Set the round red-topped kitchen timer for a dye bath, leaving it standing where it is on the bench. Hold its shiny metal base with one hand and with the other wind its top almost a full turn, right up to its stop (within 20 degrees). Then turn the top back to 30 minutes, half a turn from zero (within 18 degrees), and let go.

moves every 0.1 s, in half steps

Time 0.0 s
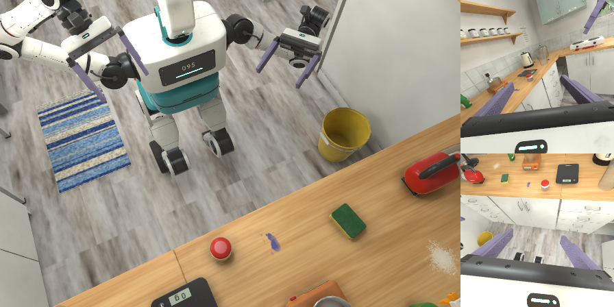C564 R430691397546579459416524451128e340684431 L539707418447512416418516555128e577770499

hold
R500496500 L500496500
R500488500e500488500 L500488500e500488500
R500474500e498474500 L500474500e498476500
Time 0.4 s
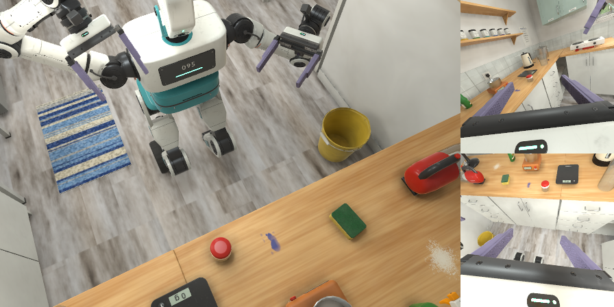C564 R430689396546579459416524451128e340682431 L539705418447512416418516555128e577768499

R500464500e498462500 L500464500e498464500
R500454500e502456500 L500454500e502454500
R500448500e504454502 L500448500e506448500
R500450500e504454502 L500450500e506450500
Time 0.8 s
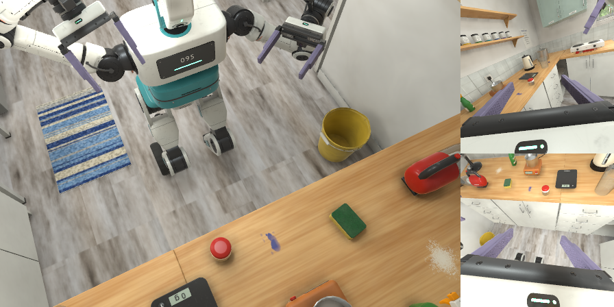C564 R430679397546579459416524451128e341673431 L539695418447512416418516555128e578758499

R500458500e502458502 L500456500e502456500
R500464500e498462500 L500462500e498464500
R500462500e498462498 L500464500e498464500
R500460500e500460500 L500462500e500462500
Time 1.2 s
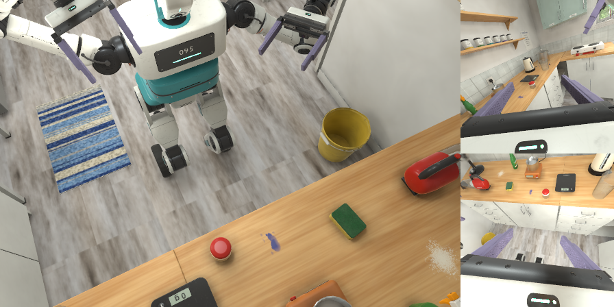C564 R430669397546579459416524451128e341664431 L539685418447512416418516555128e578749499

R500460500e500460500 L500460500e500460500
R500460500e500460500 L500460500e500460500
R500462500e500462500 L500462500e498462500
R500462500e500462500 L500462500e500462500
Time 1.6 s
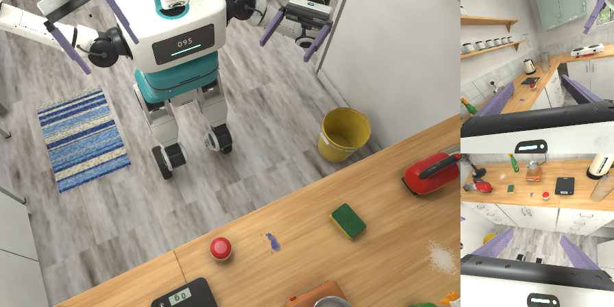C564 R430660397546579459416524451128e341655431 L539676418447512416418516555128e578740499

R500462500e500462500 L500462500e500462500
R500464500e500462500 L500462500e498464500
R500464500e498462498 L500464500e496464500
R500470500e496466496 L500470500e492472499
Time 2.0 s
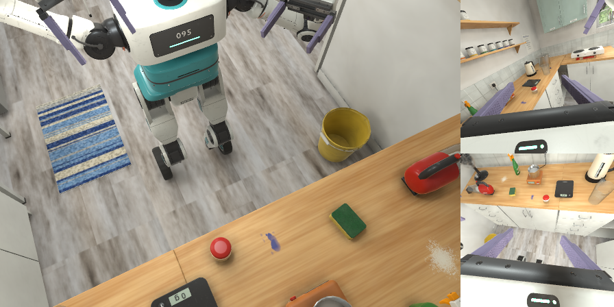C564 R430653397546579459416524451128e341646431 L539669418447512416418516555128e578732499

R500482500e496478498 L500482500e494482500
hold
hold
hold
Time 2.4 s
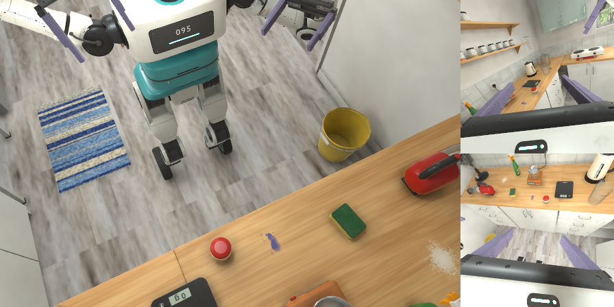C564 R430651397546579459416524451128e340644431 L539667418447512416418516555128e577730499

hold
hold
R489514485496498498467 L495510486500500500467
R478530470492496497500 L490522467
R467546452486494495500 L482534447502498500500
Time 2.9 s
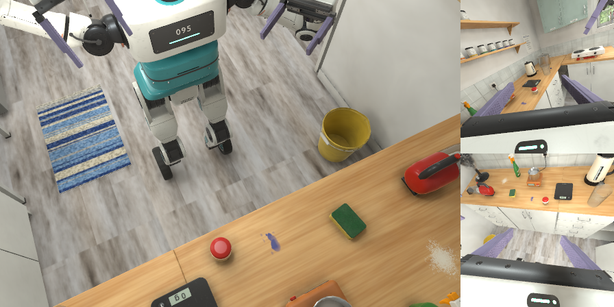C564 R428654394548577458417524449128e337649428 L538669415446512416418516555128e576731499

R464556437480494493500 L480544436504496500500
R471560430479494490500 L481548432
R477558428479492490500 L481546434502498502500
R485556425478490492500 L481548432504496502500
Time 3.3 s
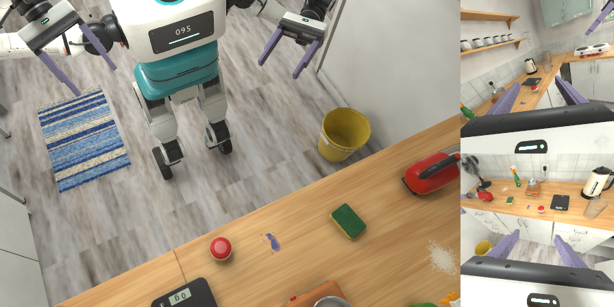C564 R421667379556566450422521441095e332677410 L534679401448514416417514554095e574734496

R496560414478490492500e542656409 L477554424
R505564402479488490500e559662434 L476558418502496500500e481522463
R513566397482486493500 L474560414504494502500e477524454
R525562396486484497500 L474562412504494502500e475524452
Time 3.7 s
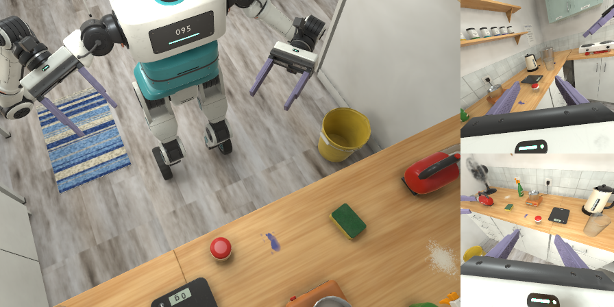C564 R423681358566553447431517430095e344711395 L528692383450516415415512552095e570739488

R541558397490484499500 L474562414504496500500e471524450
R551556397492482503500 L474562412504496500500
R559552402495482508500e511490481 L474562412504494502500
R567548406499482510500e523474459 L474562414506494502500
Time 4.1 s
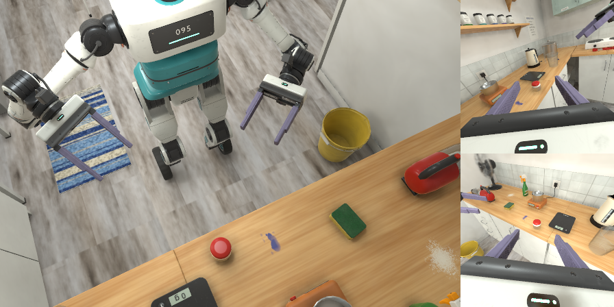C564 R434693336572552455442512420095e349718393 L522706364452518414414509550095e563744477

R570544413501482512500e544476443 L476560416
R572544419501482514500e571486433 L476560418504496500500
R576544421503482518500e591488428 L474560416506494502500
R584546424505480520500e607482429 L474560414506492502500
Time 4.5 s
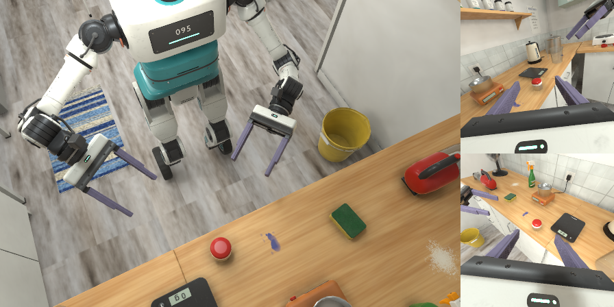C564 R451703319572562468454507412095e364714378 L516719345454521413412506548095e555747466

R589548428504480524500 L474564414506492502500
R591550434504480526500 L472564414506494502500
R588550442502480526500 L472562416506494502500
R586552448500480526500 L473560420508492501500
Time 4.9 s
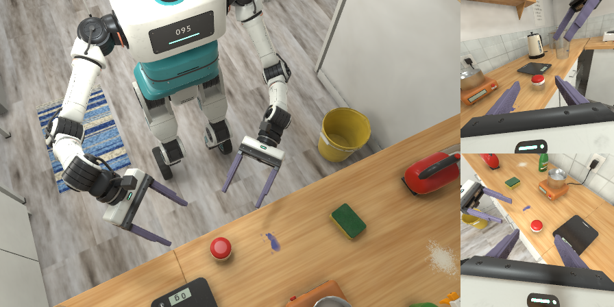C564 R472713305563576482469503405095e391705366 L510733326458524413410503544095e545746454

R579552457500484522500 L477554428508492501500
R572552467501490518500 L479550434506494502500
R556548478499496514500 L480542446504494502500
R539538487499500508500 L485532459
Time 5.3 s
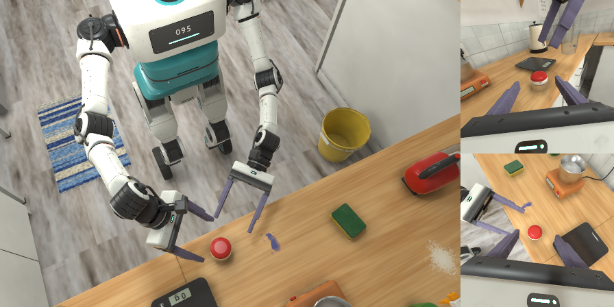C564 R489724298553584489479500402095e414694364 L505744312461527412409500540095e536743444

R519524491 L492518477
hold
R498502498
hold
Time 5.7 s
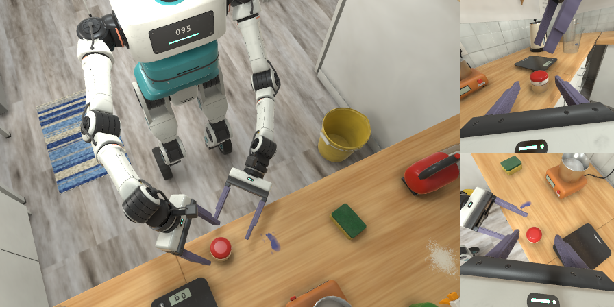C564 R491727297552585489479500402095e417694365 L503746309462527412408500540095e534742442

hold
hold
R504516500500500500486 L496512494500500500489
R510534503 L489524485
R516548503 L483530479500502500500
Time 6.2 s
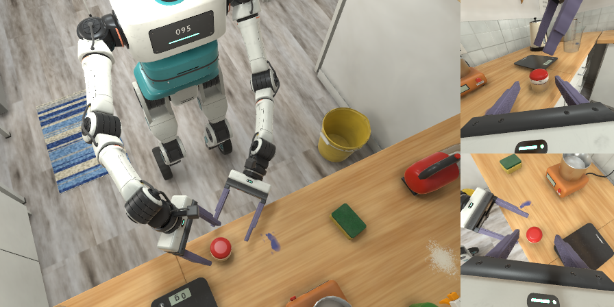C564 R492730298552585489479500402095e417696365 L503748308462527412408500540095e533742441

R518550503500498500500 L482530475
R522552504 L482528471
R522550502 L482526469
R520546499 L484520469
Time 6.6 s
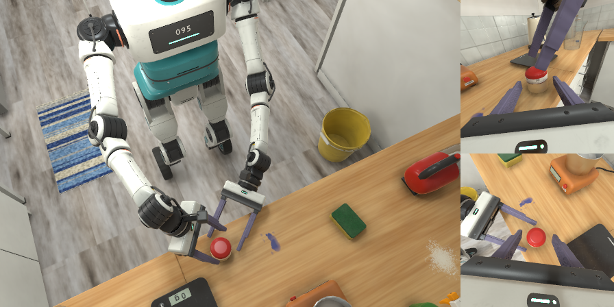C564 R497742298552585489480500402081e420700366 L498755301461527412409500541084e528737436

R516538497 L488516473
R514528497 L491510479
R510518497 L493508485
R506508498 L497504492
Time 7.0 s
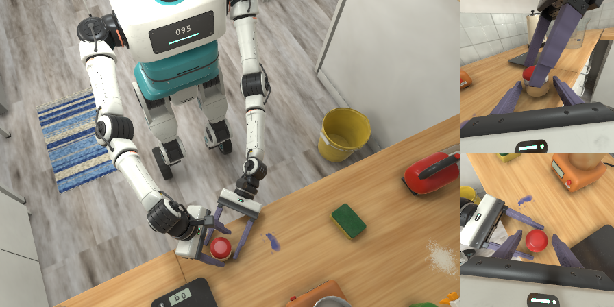C564 R500749298552585489480500402081e424701367 L496758297461527412409500541084e524733431

R502502500
hold
hold
R500500500500500500460 L500500500500500500460
R500500500500500500460 L500500500500500500460
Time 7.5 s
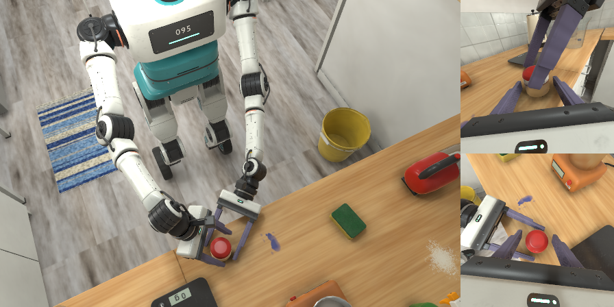C564 R500749298552585489479500402081e424701367 L496758296461527412409500540084e523732430

R500500500500500500460 L500500500500500500460
hold
R500500500500500500460 L500500500500500500460
R500500500500500500490 L498500500500500500490
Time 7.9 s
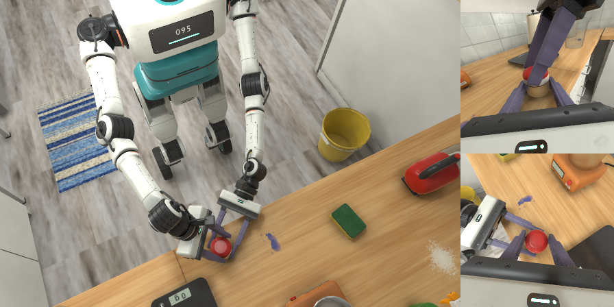C564 R500749298552585489479500402061e424701367 L496758296461527412409500540061e523732430

R500500500500502500490 L498500500500500500490
R500500498500514500490 L500500500500500500490
R500500496500528500500
R498500496500542500500e472538502
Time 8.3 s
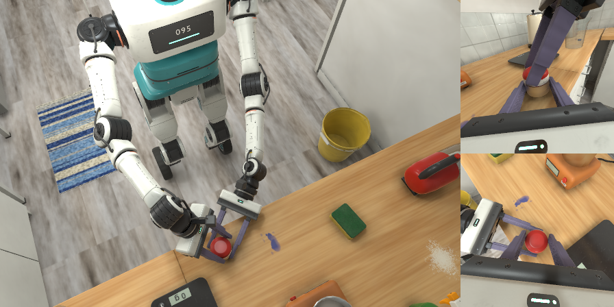C564 R500749297550585484469500405061e421705367 L496758296461527412408500540061e523732430

R498500494500552500500
R498500494500556500500
R496500496500556498500
R496500496500556498500
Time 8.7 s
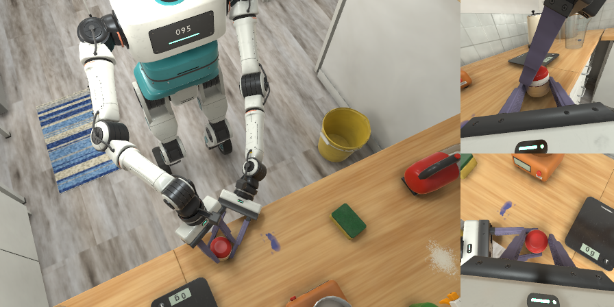C564 R500749296541585467437500422061e418710368 L496758296461526412408500540061e523733431

R496500496500556500500
R496500498500556500500
R496502498500556500500
R496502500500556500500e540476505
